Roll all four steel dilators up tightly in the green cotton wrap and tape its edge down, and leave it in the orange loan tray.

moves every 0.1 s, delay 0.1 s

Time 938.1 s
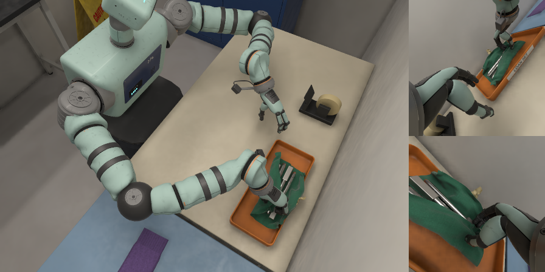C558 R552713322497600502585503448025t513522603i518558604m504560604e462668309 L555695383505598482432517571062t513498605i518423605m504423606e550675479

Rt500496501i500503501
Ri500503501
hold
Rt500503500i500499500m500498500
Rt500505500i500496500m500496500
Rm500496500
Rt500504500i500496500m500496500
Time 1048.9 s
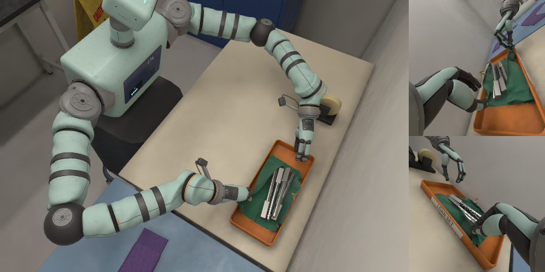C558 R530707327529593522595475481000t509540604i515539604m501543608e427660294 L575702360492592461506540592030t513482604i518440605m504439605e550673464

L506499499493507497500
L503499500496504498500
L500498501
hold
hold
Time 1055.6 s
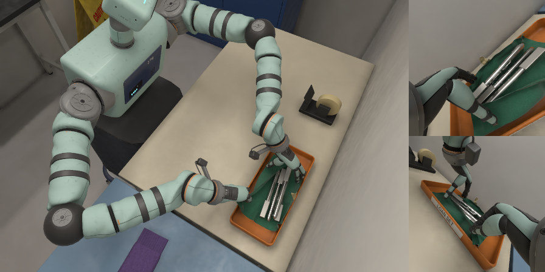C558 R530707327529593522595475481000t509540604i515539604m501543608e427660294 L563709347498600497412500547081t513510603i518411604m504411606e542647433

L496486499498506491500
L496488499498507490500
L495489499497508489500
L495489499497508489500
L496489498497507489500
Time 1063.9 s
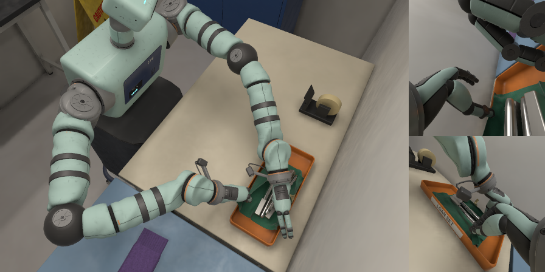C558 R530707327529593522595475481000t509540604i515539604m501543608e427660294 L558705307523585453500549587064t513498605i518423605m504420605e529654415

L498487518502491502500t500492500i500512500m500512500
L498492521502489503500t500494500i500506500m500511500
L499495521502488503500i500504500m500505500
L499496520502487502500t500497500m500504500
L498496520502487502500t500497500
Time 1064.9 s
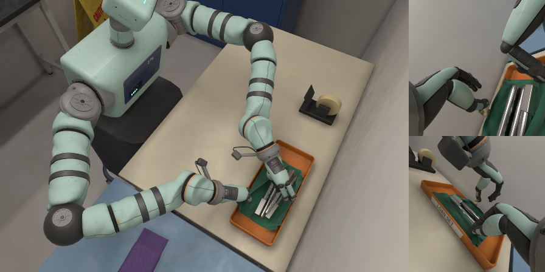C558 R530707327529593522595475481000t509540604i515539604m501543608e427660294 L557697326532590470460542581026t513479604i518442605m504440605e541649431

L501498516503488505500
L502500514503489506500
L503501512503490506500
L503501510503490506500
L503502509503491507500
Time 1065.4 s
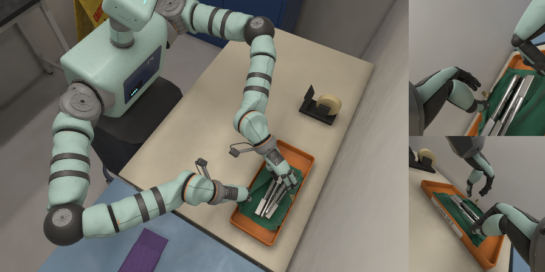C558 R530707327529593522595475481000t509540604i515539604m501543608e427660294 L558697335528594482438532571034t513484604i518437605m504437605e541645432

L503503508503492508500
L504503508503492508500
L504503507503492508500
L505503506503492508500
L505504506503493508500
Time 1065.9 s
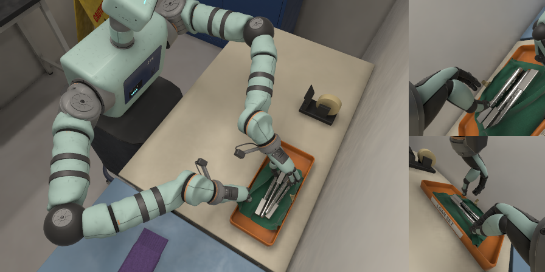C558 R530707327529593522595475481000t509540604i515539604m501543608e427660294 L560700338517598490425520563034t513484604i518437605m504437605e540645431

L504504506503493507500
L504503505502493507500
L504503505502494507500
L503502504501496505500
hold
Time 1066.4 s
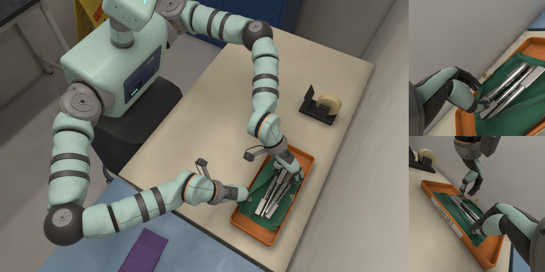C558 R530707327529593522595475481000t509540604i515539604m501543608e427660294 L562703340504600496415505553034t513484604i518437605m504437605e539647429

hold
hold
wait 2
L500498500
hold
hold
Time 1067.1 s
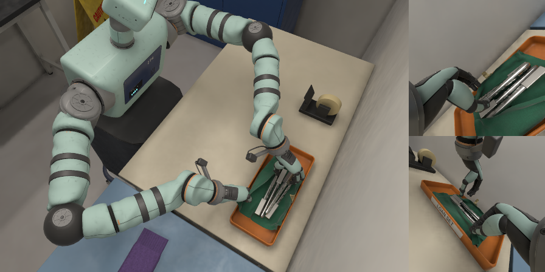C558 R530707327529593522595475481000t509540604i515539604m501543608e427660294 L563703340502600496414504552034t513484604i518437605m504437605e539647429

L500499501t500499500
L500504499499502500500t500495500i500504500m500505500
L500510496497504501500
L500512495496504501500i500504500
L499511496497503501500t500496500m500501500
L499510498498502500500t501488497i500507498m500503499
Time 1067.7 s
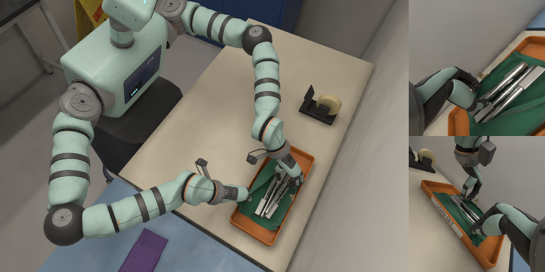C558 R530707327529593522595475481000t509540604i515539604m501543608e427660294 L563707338501600493417505555026t513480604i518441605m504441605e540651429

L499508500t500498500i500501500m500501500e498505496
L499508501t500502500
L499506501
L500504502
hold
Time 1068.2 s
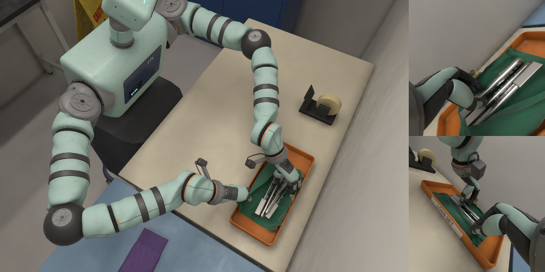C558 R530707327529593522595475481000t509540604i515539604m501543608e427660294 L563713337501600492418505556022t513478604i518443605m504443605e539654428

hold
Lt500501500
Lt500499500i500502500m500502500
Lt500496500i500504500m500505500
L499499502
Li500504500m500505500
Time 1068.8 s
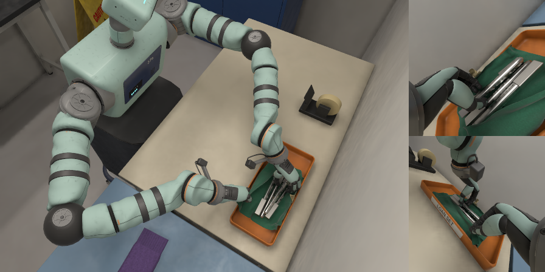C558 R530707327529593522595475481000t509540604i515539604m501543608e427660294 L563713337501600492418505556021t513478604i518444605m504444605e539654428

Lt500496500i500504500m500505500
Lt500496500i500504500m500505500
Lt500495500i500504500m500499500
Lt500495500i500505500
Lt500494500
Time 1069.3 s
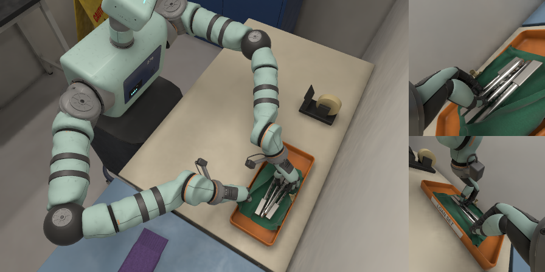C558 R530707327529593522595475481000t509540604i515539604m501543608e427660294 L563713337501600492418505556012t513475605i518450605m504450606e539654428

Lt500493500i501500500
Lt500492500i500499500
Lt500491499
Lt500494498i500503499m500501499
Lt501490496i499507498m500503499
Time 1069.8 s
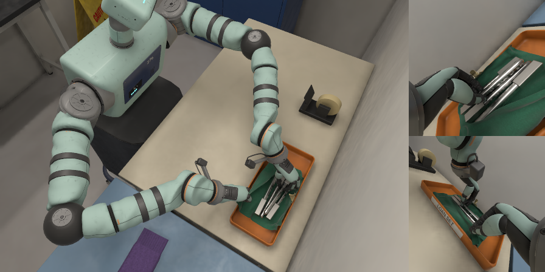C558 R530707327529593522595475481000t509540604i515539604m501543608e427660294 L563713337501600492418505556010t513471606i518449606m504447605e539654428

hold
L499500501
L499499501t500496499i500504499m500502500
Lt500495499i500504499
Lt499501502i501503501m500503501
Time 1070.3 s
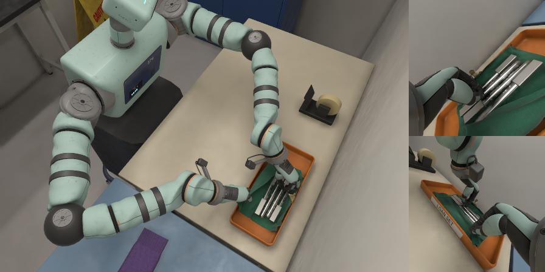C558 R530707327529593522595475481000t509540604i515539604m501543608e427660294 L563714337501600492418505556000t513463603i517454605m504450604e539654428

L499499502t500500502i500503501m500504501
Lt500500501i500504500m500504500
Lm500505500
Lt501493498i500506498m500502499
Lt502482493i499513495m500504498
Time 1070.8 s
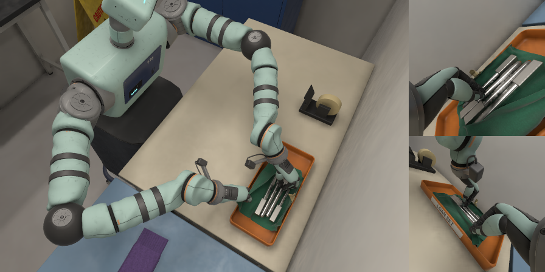C558 R530707327529593522595475481000t509540604i515539604m501543608e427660294 L563713337501600491418506556000t512465605i518456606m504455605e539654428

Lt503478490i498515493m500505497
Lt503478489i498515493
Lt502488495i497508497m500503499
L500499501i498506497
R499499501502497499500 L498495502t503496498i500502499m500501499
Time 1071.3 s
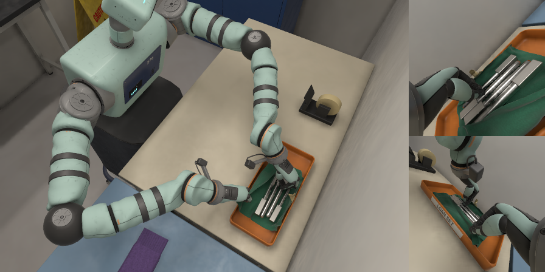C558 R530707327529593522595475481000t509540604i515539604m501543608e427660294 L563713337501600491418505556000t510459603i517460605m504455605e539654428

R499499501504495497500 L496491503501499501500t503506500i500494500m500497499
R499499500505494496500 L491491504503497501500t503513501i500488501m500494500
R499500500505493496500 L487493505504496500500t503513501i500488501
R498500500505493496500 L484495503505496500500i500492501m500496501
R499499500505493497500 L483496501505496501500
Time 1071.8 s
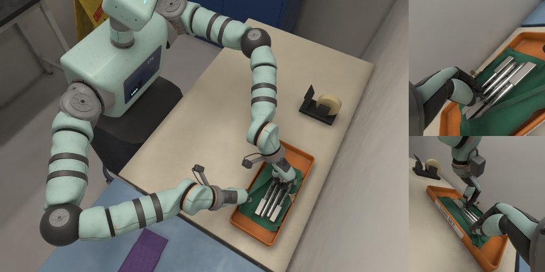C558 R530707327531590532595472488000t509540604i515539604m501543608e425660293 L559711338500600495416503553005t512468604i517451605m503450605e539651427

R499499501505494497500 L483498496t500502501m500499500
R499499501504495497500 L484499491501499500500
R500498501502497498500 L489503493
R500498502 L494506497
L497505500
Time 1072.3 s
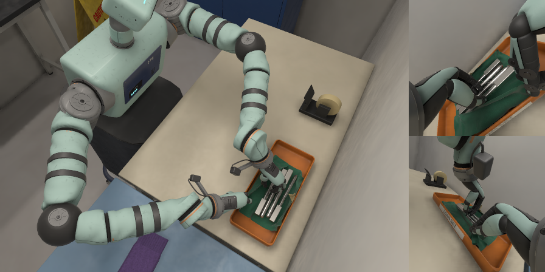C558 R530707327532585542594468495000t509540604i515539604m501543608e425659293 L551711335500600500413500550013t513473605i517448606m503448605e534651421

R499499503500500500500
R499498503
hold
hold
L500498502499500500500
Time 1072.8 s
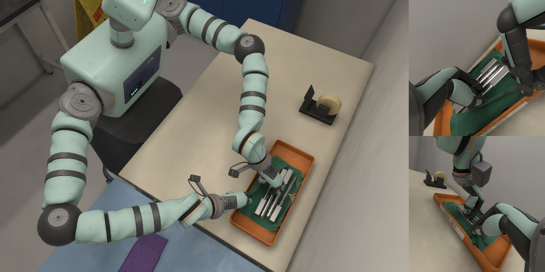C558 R530707327532585542594468495000t509540604i515539604m501543608e425659293 L551713335500600500413500550013t513473605i517448606m503448605e534652420

L500499502498500501500
L500500502498500501500
L499499501498500501500
L499499501498500501500
L499500502498500501500
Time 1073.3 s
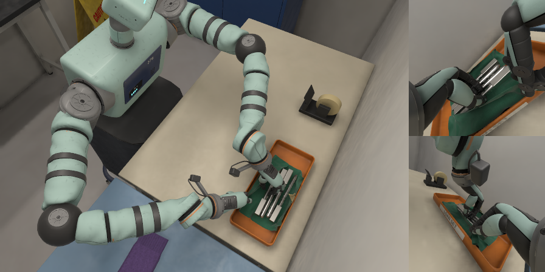C558 R530707327532585542594468495000t509540604i515539604m501543608e425659293 L551713334498600497413500550013t513473605i517448606m503448605e535652421

L500500502498500501500
L500499502498500501500
L497499503
L495499505
L494499505
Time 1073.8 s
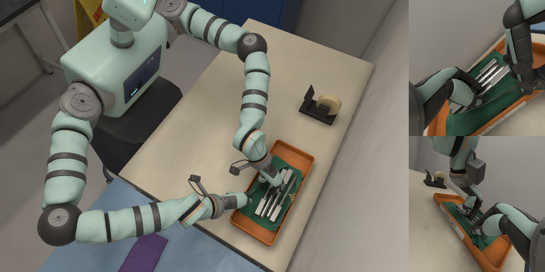C558 R530707327532585542594468495000t509540604i515539604m501543608e425659293 L550714335497600494414500550013t513473605i517448606m503448605e536652423

L493499505
L493499506
L494499506
L496499504
Li500500499
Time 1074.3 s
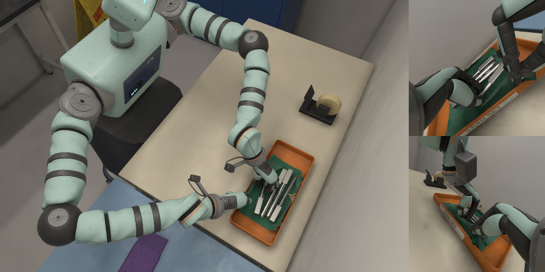C558 R530707327532585542594468495000t509540604i515539604m501543608e425659293 L547714337497600494413500550013t513473605i518448606m503448605e537651424

hold
hold
L500497499499499500500t500502500i500498500m500498501
L499497497499498500500t500504499i501496500m500496500
L499498496500497500500i500496500
L499499496500496500500t500503500
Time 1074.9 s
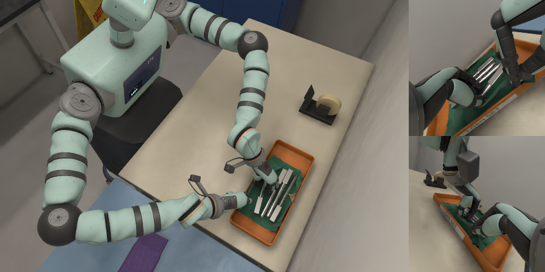C558 R530707327532585542594468495000t509540604i515539604m501543608e425659293 L547714336497600494413500549016t513475605i518446605m503446606e536651423

L498500496500496500500i500499500
L499501497500496500500
L498502500
L499503502
L499503502e498502498
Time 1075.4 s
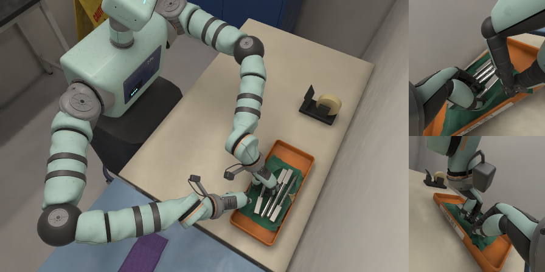C558 R530707327532585542594468495000t509540604i515539604m501543608e425659293 L546715334497600494410500543021t512478605i518444605m503444605e533653420

L498503502
hold
hold
hold
Li500501501
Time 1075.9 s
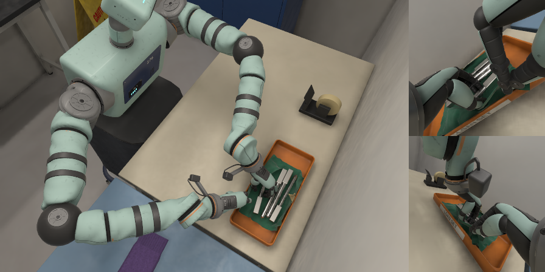C558 R530707327532585542594468495000t509540604i515539604m501543608e425659293 L546717334497600494410500543021t512478605i518444605m503445605e533653419

Lm500499501
Lt500496500m500502501
Lt500494500i500507500m500504501
Lm500505500
Lt500494500i500508500m500506500
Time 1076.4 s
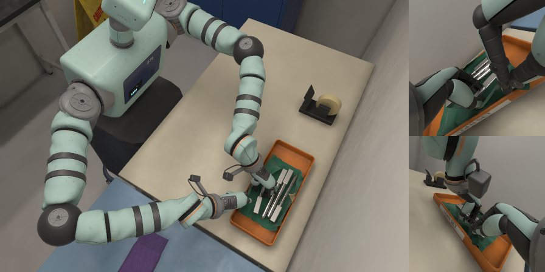C558 R530707327532585542594468495000t509540604i515539604m501543608e425659293 L546717334497600494410500543017t512475605i518445606m503446606e533653419

Lt500499499i500502499m500506499
Lt500497499i500505498m500501499
Lt502482494i499514495m500506497
Lt504469487i498522491m501510495
Lt505461479i498527487m501513494
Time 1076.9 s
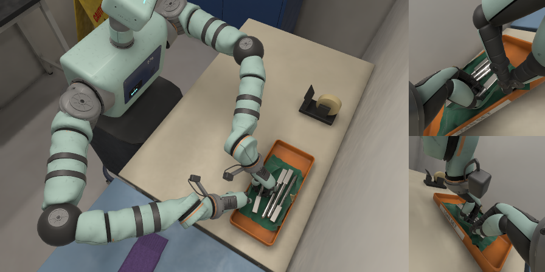C558 R530707327532585542594468495000t509540604i515539604m501543608e425659293 L546717334497600494410500543010t512473605i518450606m503451605e533653419

hold
L500498501
hold
L500498502
L500496502
